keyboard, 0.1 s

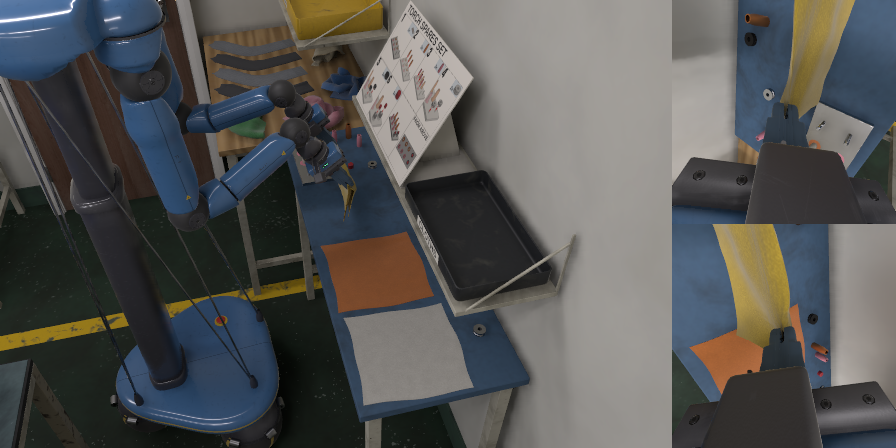R -10 1015 1271, 56 82 13, 80 -57 19, 2. L -55 1015 1460, 55 82 13, -80 57 -19, 2. Base. Camera 1196, -3 68 74, 100 4 0

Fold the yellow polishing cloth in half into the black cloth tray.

R> x2 L> x2 B -1 -12 0.0
